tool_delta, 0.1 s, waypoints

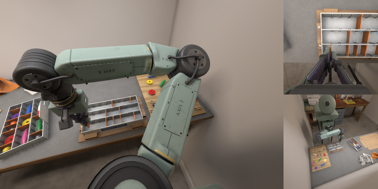R -220 372 222, -3 99 11, 97 0 25, 2. Base. Head -14 46. Camera 1261, 0 72 69, 100 0 0

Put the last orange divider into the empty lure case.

R500501501500499502498 B500500501 E504498
